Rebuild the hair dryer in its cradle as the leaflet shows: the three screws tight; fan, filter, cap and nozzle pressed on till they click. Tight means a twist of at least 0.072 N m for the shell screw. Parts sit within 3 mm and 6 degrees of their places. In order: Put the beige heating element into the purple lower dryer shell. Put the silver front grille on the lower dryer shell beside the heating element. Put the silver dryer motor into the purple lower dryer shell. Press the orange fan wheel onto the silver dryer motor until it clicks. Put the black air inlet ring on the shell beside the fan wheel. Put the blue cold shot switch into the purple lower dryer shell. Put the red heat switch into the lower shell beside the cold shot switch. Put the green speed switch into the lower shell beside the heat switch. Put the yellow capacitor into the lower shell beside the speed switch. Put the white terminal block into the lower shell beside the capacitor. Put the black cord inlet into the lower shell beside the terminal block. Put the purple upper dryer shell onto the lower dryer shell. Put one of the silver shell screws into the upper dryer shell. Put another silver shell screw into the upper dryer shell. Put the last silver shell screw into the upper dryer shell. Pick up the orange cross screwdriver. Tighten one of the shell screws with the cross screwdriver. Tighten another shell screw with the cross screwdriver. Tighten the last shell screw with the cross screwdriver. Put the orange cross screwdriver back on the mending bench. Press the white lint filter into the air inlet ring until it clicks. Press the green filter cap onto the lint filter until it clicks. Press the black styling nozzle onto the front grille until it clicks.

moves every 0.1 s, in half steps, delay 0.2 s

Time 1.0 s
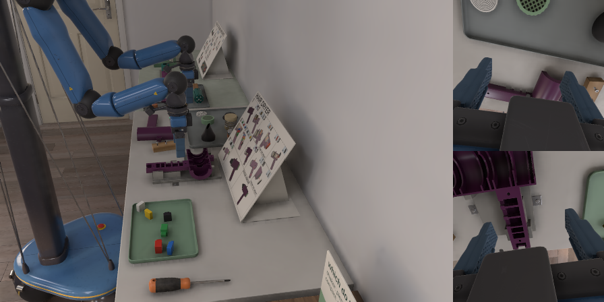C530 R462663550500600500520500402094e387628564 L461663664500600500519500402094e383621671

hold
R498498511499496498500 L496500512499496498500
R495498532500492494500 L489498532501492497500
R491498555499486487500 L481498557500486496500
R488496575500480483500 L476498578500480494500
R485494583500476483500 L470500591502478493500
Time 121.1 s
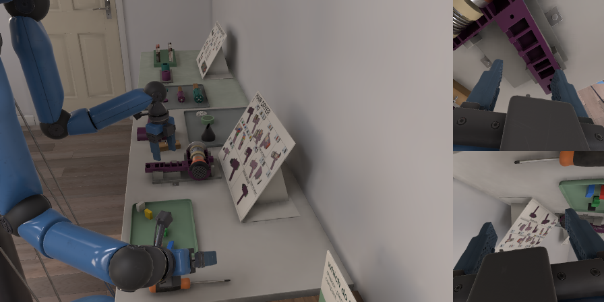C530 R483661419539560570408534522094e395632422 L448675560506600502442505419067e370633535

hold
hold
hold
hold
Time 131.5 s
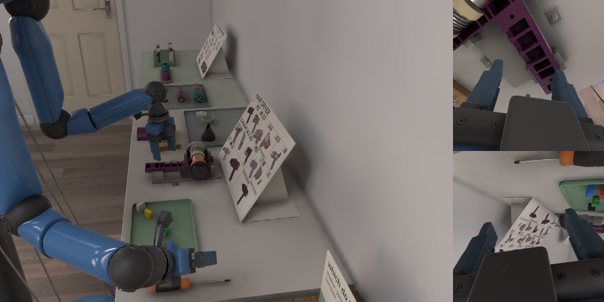C530 R483661419539560570408534522094e395632422 L448675560506600502442505419067e370633535

hold
hold
hold
hold
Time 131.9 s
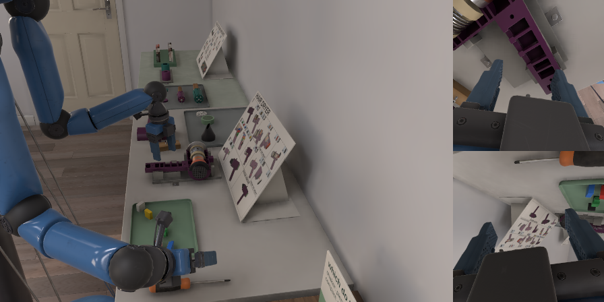C530 R483661419539560570408534522094e395632422 L448675560506600502442505419067e370633535

hold
hold
hold
hold
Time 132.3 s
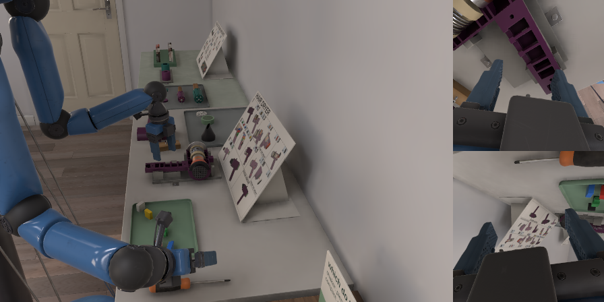C530 R483661419539560570408534522094e395632422 L448675560506600502442505419067e370633535

hold
hold
hold
hold
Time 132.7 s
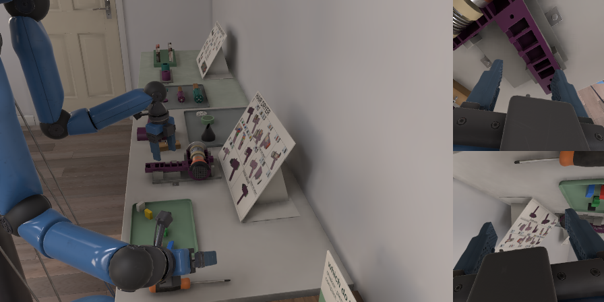C530 R483661419539560570408534522094e395632422 L448675560506600502442505419067e370633535

hold
hold
hold
hold
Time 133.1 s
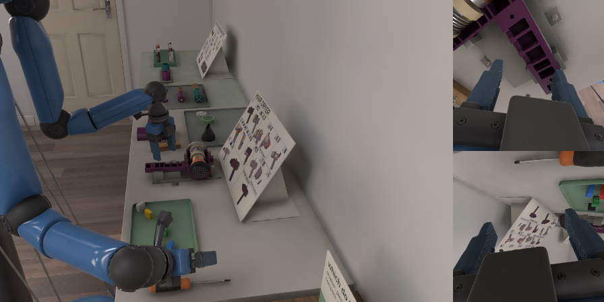C530 R483661419539560570408534522094e395632422 L448675560506600502442505419067e370633535

hold
hold
hold
hold
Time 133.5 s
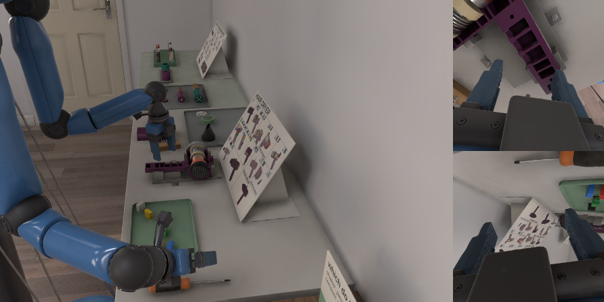C530 R483661419539560570408534522094e395632422 L448675560506600502442505419067e370633535

hold
R506498500490504495500 L503500475500508500500
R515494501476508488500 L509500450500518500500
R522492500463510482500 L513498427500526500500
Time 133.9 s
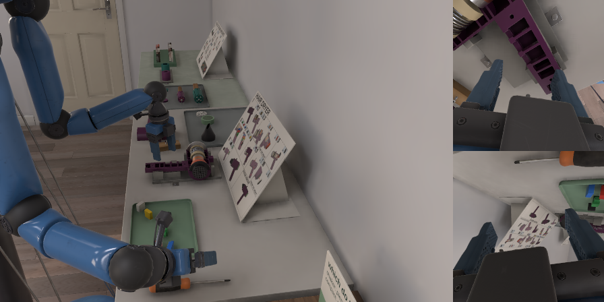C530 R484661419539561569409534522094e394632423 L448675560506600502442505419067e370633535

R525490499455514479500 L515498415500530500500
R528488500453514477500 L513500427500524500500
R525486499455514477500 L509500450498516501500
R519488499465510481500 L503500475498510501500
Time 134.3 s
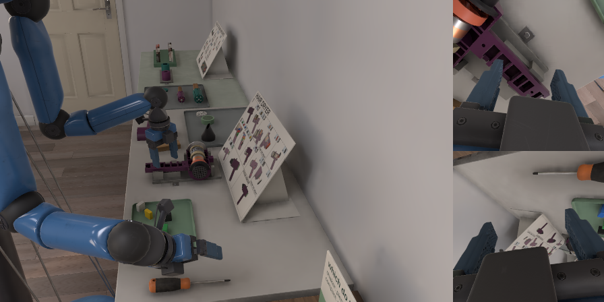C530 R489659419554571546417552517094e387633428 L451675544506600501427506432067e370633535

R513490499476506488500 L502500493
R508494499487504494500
hold
hold
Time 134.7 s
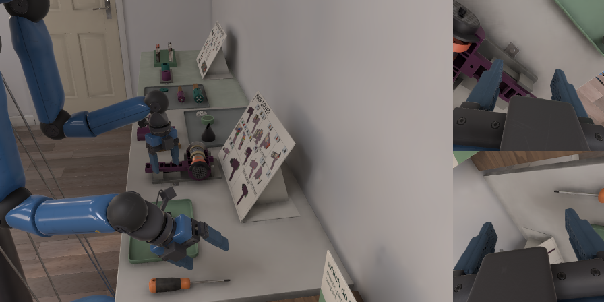C530 R493657419565572525424565508094e381633430 L452675539506600501423505436067e370633535

hold
hold
R498500501
hold
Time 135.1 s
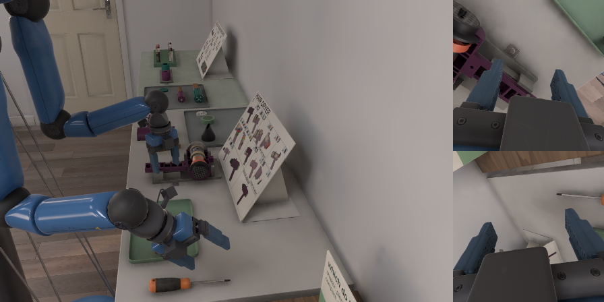C530 R493657418565572524425565508094e381633430 L452675539506600500423505436067e370633535

R498500501
hold
hold
hold
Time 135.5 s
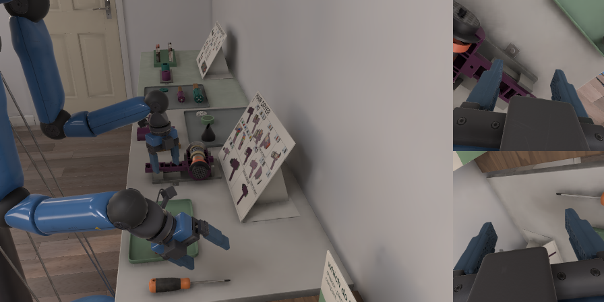C530 R493657418565572524425565508094e381633430 L452675539506600500423505436067e370633535

hold
hold
hold
B496503494
